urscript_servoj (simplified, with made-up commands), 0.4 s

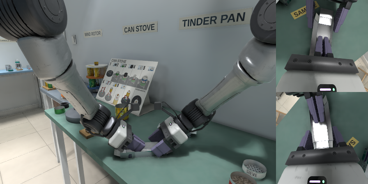R joints -31 4 -22 72 62 -48 57, 29 -17 24, -9 76 -64, 99 12 0, 57. L joints -36 -2 -9 72 67 -47 49, 21 39 23, 9 -76 -64, -99 -12 0, 4. Torso joints 655. Base. Camera -458 16 351, 96 5 -28, 5 -100 -1
right: servoj([-0.5327, 0.0718, -0.3783, 1.2520, 1.0804, -0.8344, 0.9950])
right: rq_move(100)
left: servoj([-0.6361, -0.0271, -0.1506, 1.2565, 1.1737, -0.8200, 0.8532])
left: rq_move(244)
set_torso([0.655])
set_base([0.000, 0.000, 0.0000])

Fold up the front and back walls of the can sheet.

right: servoj([-0.5338, 0.0716, -0.3781, 1.2504, 1.0812, -0.8328, 0.9924])
right: rq_move(154)
left: servoj([-0.6355, -0.0279, -0.1507, 1.2553, 1.1729, -0.8188, 0.8528])
left: rq_move(236)
set_base([0.000, 0.000, -0.0001])
